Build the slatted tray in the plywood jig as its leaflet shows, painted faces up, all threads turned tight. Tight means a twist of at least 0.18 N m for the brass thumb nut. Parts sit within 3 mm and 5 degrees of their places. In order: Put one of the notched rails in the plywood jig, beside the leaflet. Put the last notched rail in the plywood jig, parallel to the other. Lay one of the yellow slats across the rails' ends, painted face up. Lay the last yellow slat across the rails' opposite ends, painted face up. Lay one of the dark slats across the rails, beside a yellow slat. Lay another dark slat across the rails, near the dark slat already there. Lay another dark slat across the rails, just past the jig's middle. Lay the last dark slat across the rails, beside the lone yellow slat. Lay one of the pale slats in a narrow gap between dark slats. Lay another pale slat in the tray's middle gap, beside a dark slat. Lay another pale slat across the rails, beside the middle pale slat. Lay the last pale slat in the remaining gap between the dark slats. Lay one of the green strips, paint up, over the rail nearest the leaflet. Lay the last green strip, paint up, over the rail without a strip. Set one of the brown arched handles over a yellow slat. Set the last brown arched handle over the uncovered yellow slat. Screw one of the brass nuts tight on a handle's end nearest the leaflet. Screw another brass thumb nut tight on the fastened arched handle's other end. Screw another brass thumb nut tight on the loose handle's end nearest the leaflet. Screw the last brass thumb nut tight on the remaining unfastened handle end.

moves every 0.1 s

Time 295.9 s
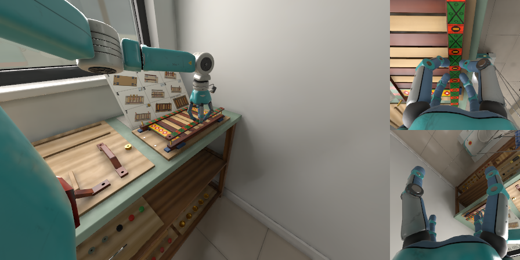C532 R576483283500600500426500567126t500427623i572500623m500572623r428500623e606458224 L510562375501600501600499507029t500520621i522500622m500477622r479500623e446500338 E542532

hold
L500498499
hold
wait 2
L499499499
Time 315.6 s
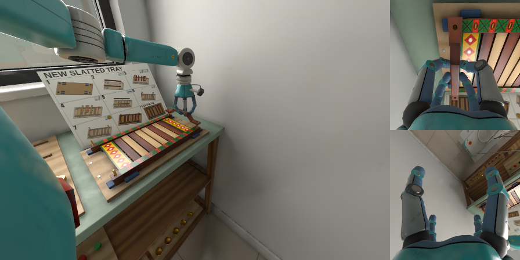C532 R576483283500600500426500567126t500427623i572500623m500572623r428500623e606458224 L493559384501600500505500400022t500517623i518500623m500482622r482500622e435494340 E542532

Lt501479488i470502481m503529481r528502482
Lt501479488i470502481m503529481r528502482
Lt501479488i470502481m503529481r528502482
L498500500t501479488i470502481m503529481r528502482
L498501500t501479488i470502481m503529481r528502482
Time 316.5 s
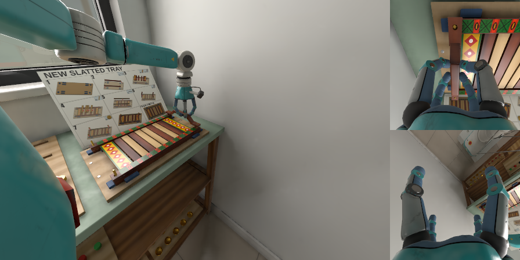C532 R576483283500600500426500567126t500427623i572500623m500572623r428500623e606458224 L493561383501600500505500400022t500517623i518500623m500482622r482500622e436495340 E542532

L498505499t501479488i470502481m503529481r528502482
L498505500t501479488i470502481m503529481r528502482
L499504500t501479488i470502481m503529481r528502482
L499504500t501479488i470502481m503529481r528502482
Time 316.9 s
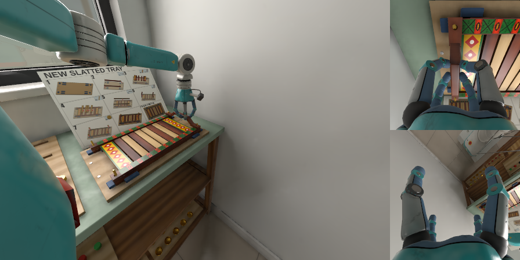C532 R576483283500600500426500567126t500427623i572500623m500572623r428500623e606458224 L493563384501600500505500400022t500517623i518500623m500482622r482500622e436496339 E542532

Lt501479488i470502481m503529481r528502482
L499499500t501479488i470502481m503529481r528502482
Lt501479488i470502481m503529481r528502482
Lt501479488i470502481m503529481r528502482
Lt501479488i470502481m503529481r528502482
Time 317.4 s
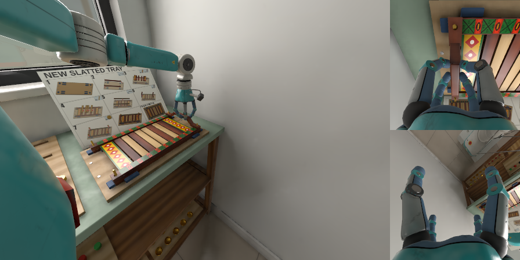C532 R576483283500600500426500567126t500427623i572500623m500572623r428500623e606458224 L493563384501600500505500400022t500517623i518500623m500482622r482500622e437496339 E542532

Lt501479488i470502481m503529481r528502482
Lt501479488i470502481m503529481r528502482
Lt501483491i475502486m502524486r523502486
L498499499t500493497i490501496m501510496r510501496
Lt500501500i501500500m500499500r499500500
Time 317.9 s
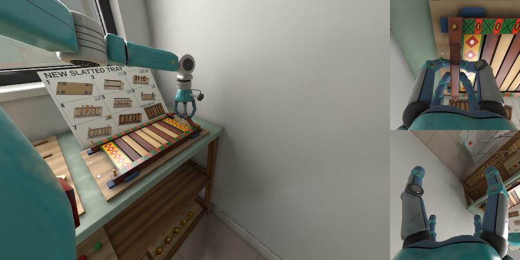C532 R576483283500600500426500567126t500427623i572500623m500572623r428500623e606458224 L493563383501600500505500400023t500518623i518500623m500482623r482500622e436496339 E542532

Lt500502500i502500500m500498500r498500500
L499499500t500503500i503500500m500497500r497500500
Lt500503500i503500500m500496500r496500500
Lt500505500i505500500m500495500r494500501
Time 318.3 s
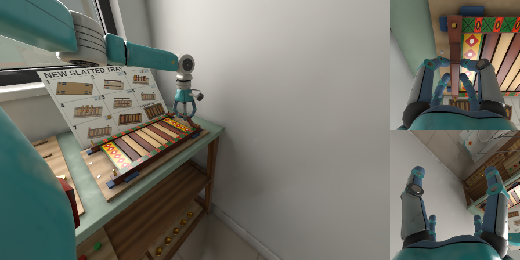C532 R576483283500600500426500567126t500427623i572500623m500572623r428500623e606458224 L493563384501600500505500400030t500522623i522500624m500478623r478500622e436496339 E542532

Lm500495500
Lm500497500r498500500
Lm500499500
L500498499
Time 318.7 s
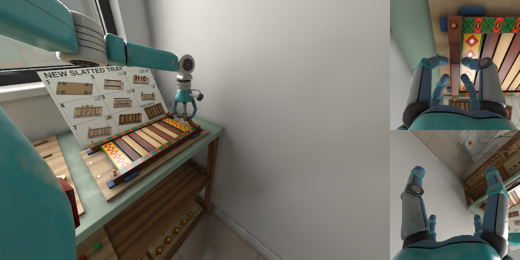C532 R576483283500600500426500567126t500427623i572500623m500572623r428500623e606458224 L493563384501600500505500400038t500526623i526500624m500474623r475500623e436496339 E542532

L500496499
L500493499
L499489498500499500500
L497486496500497501500
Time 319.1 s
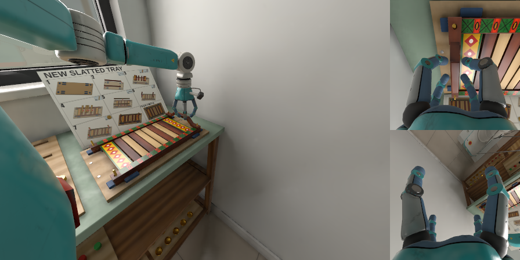C532 R576483283500600500426500567126t500427623i572500623m500572623r428500623e606458224 L493561383501600500506500400038t500526623i526500624m500474623r475500623e436495339 E542532

L492486487500490501500
L485488475501481500500
L478492463501472500500
L472495454500465500500
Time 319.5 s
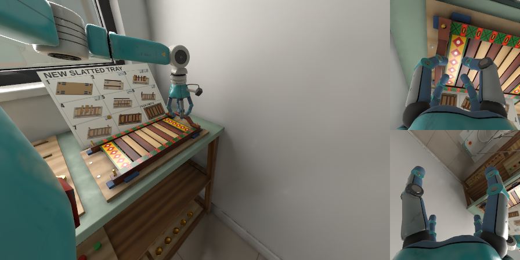C532 R576483283500600500426500567126t500427623i572500623m500572623r428500623e606458224 L488557376500600501525501403038t500526623i526500624m500474623r475500623e424492338 E542532

L469497448500460500500
L468497445500458500500
L468497443500457500500
L468498443499457500500
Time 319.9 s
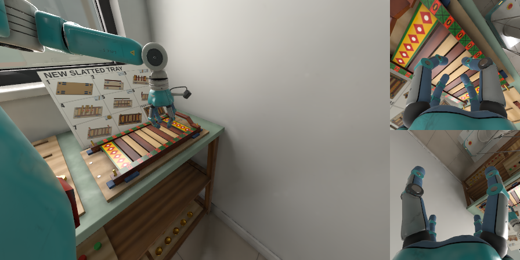C532 R576483283500600500426500567126t500427623i572500623m500572623r428500623e606458224 L475556354500600501574501433038t500526623i526500624m500474623r475500623e405486332 E542532

L469499445499458499500
L471500449500460500500
L475501456500466500500
L480503466500474500500
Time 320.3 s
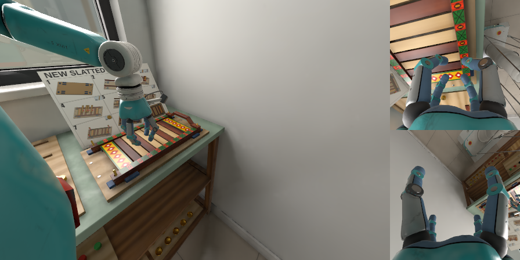C532 R576483283500600500426500567126t500427623i572500623m500572623r428500623e606458224 L461557330500600501600500492038t500526623i526500624m500474623r475500623e393478325 E542532

L487506479499483500500
L494507489499491500500
L498504496
L499501498
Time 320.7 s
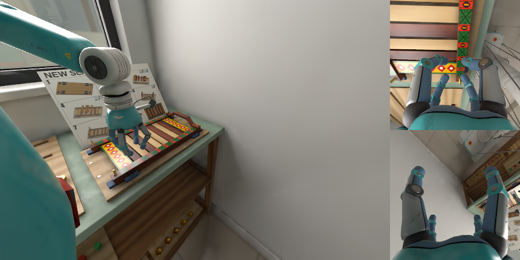C532 R576483283500600500426500567126t500427623i572500623m500572623r428500623e606458224 L458560324500600500600500508038t500526623i526500624m500474623r475500623e391477323 E542532

hold
hold
hold
B495500500
B486500500
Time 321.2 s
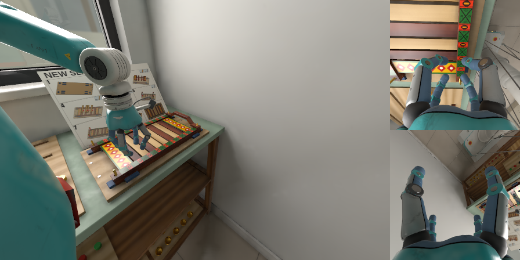C532 R576483283500600500426500567126t500427623i572500623m500572623r428500623e605458223 L457560324500600500600500508038t500526623i526500624m500474623r475500623e390478322 E542532

B476500500
B466500499
B457500499
B449500499
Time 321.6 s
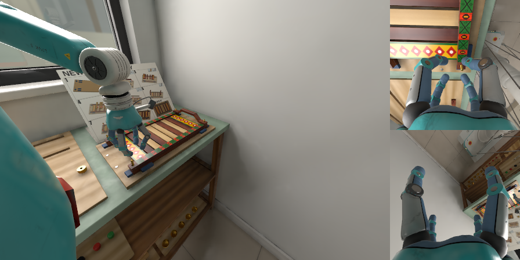C532 R576483283500600500426500567126t500427623i572500623m500572623r428500623e606458224 L457560324500600500600500508038t500526623i526500624m500474623r475500623e391477323 E542532

B442500499
B437500499
B433500499
B431500499
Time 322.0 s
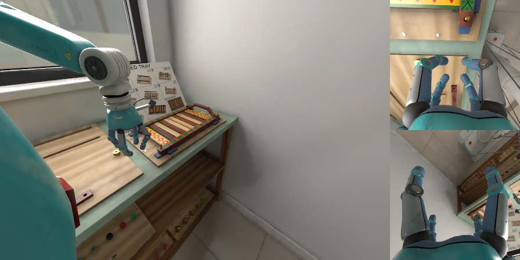C532 R576483283500600500426500567126t500427623i572500623m500572623r428500623e606458224 L457560324500600500600500508038t500526623i526500624m500474623r475500623e391478323 E542532

B432501499
B434501499
B438501499
B443500500
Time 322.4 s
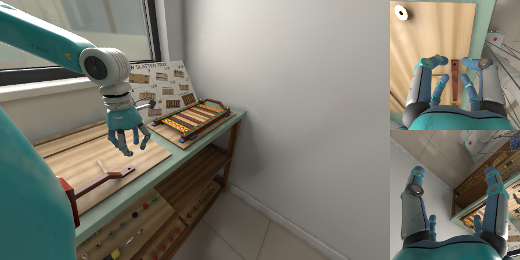C532 R576483283500600500426500567126t500427623i572500623m500572623r428500623e606458224 L458560324500600500600500508038t500526623i526500624m500474623r475500623e391478323 E542532

B450500500
B459500500
B469500500
B479500500
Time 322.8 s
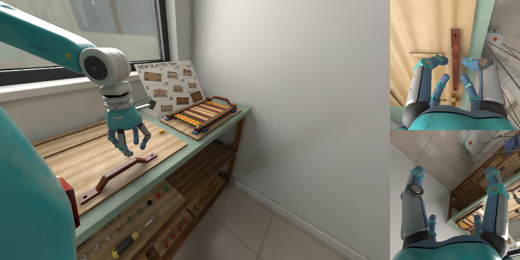C532 R576483283501600500426500567126t500427623i572500623m500572623r428500623e605458223 L458560324500600500600500508038t500526623i526500624m500474623r475500623e390478323 E542532

B490500500
L501499501
hold
hold
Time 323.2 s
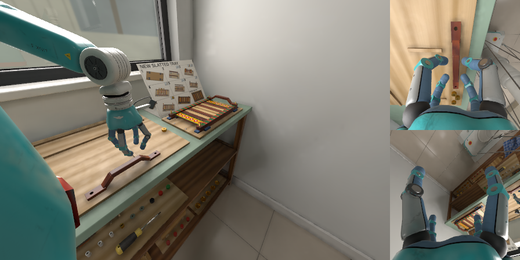C532 R576483283500600500426500567126t500427623i572500623m500572623r428500623e606458224 L458560324500600500600500508038t500526623i526500624m500474623r475500623e391477323 E542532

hold
hold
hold
L501503500t500503500i502500499m500498500r497500500
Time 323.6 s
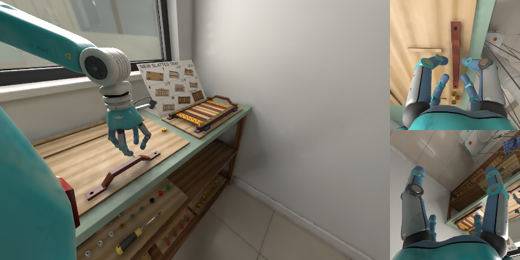C532 R576483283500600500426500567126t500427623i572500623m500572623r428500623e606458224 L458560324500600500600500508038t500526623i526500624m500474623r475500623e391478323 E542532

L501506500t500504500i504500499m500496500r496500500
L500508500
L499508500i502500500
L499505499
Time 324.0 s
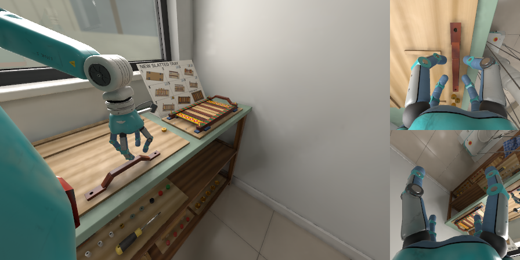C532 R576483283500600500426500567126t500427623i572500623m500572623r428500623e606458224 L458563324500600500600500508045t500529623i529500623m500471623r471500623e391481323 E542532

L500501499
hold
hold
L499500499
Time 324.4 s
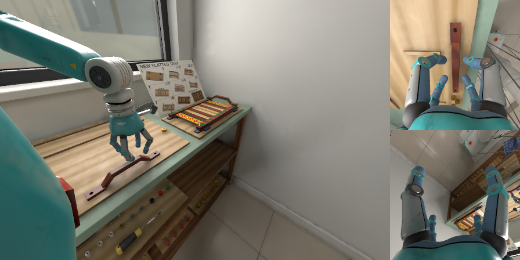C532 R576483283500600500426500567126t500427623i572500623m500572623r428500623e606458224 L458564324500600500600500508046t500530623i529500623m500470623r471500623e391482323 E542532

L498502497501499500500
L497506496
L497510495
L498512497
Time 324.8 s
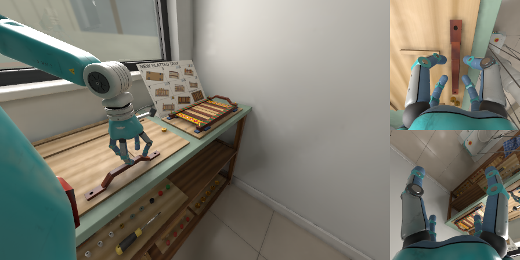C532 R576483283500600500426500567126t500427623i572500623m500572623r428500623e606458224 L457566323500600501600500509046t500530623i529500623m500470623r471500623e391484322 E542532

L499512499
L500509499
L500505499
hold
